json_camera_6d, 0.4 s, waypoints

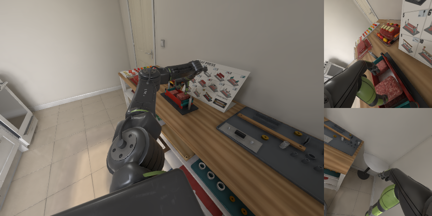R 339 271 -136, 0 80 60, 94 -20 26, 96, tips 15 -12 123, 21 106 124, 4 106 125, -13 107 122, -28 104 102. L 147 -129 796, -2 79 62, 48 55 -68, 66, tips 15 -6 124, 24 -87 125, 7 -87 125, -10 -40 66, -21 -39 60. Base. Head 71 37. Camera 498, 0 -80 -61
{"right": {"position": [0.339, 0.271, -0.136], "rotation": [-0.328, -0.570, 0.753, 0.945, -0.197, 0.262], "gripper": 0.096, "thumb": [0.015, -0.012, 0.123], "index": [0.021, 0.106, 0.124], "middle": [0.004, 0.106, 0.125], "ring": [-0.013, 0.107, 0.122], "little": [-0.028, 0.104, 0.102]}, "left": {"position": [0.147, -0.129, 0.796], "rotation": [0.877, -0.284, 0.388, 0.480, 0.549, -0.684], "gripper": 0.066, "thumb": [0.015, -0.006, 0.124], "index": [0.024, -0.087, 0.125], "middle": [0.007, -0.087, 0.125], "ring": [-0.010, -0.040, 0.066], "little": [-0.021, -0.039, 0.060]}, "base": [0.000, 0.000, 0.000], "head": [1.237, 0.649]}

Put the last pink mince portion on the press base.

{"right": {"position": [0.339, 0.270, -0.136], "rotation": [-0.328, -0.572, 0.752, 0.945, -0.197, 0.262], "gripper": 0.096, "thumb": [0.015, -0.012, 0.123], "index": [0.021, 0.106, 0.124], "middle": [0.004, 0.106, 0.125], "ring": [-0.013, 0.107, 0.122], "little": [-0.028, 0.104, 0.102]}, "left": {"position": [0.153, -0.120, 0.787], "rotation": [0.877, -0.282, 0.389, 0.480, 0.545, -0.687], "gripper": 0.066, "thumb": [0.015, -0.006, 0.124], "index": [0.024, -0.087, 0.125], "middle": [0.007, -0.087, 0.125], "ring": [-0.011, -0.040, 0.066], "little": [-0.022, -0.039, 0.060]}, "base": [0.000, 0.000, 0.000], "head": [1.236, 0.650]}
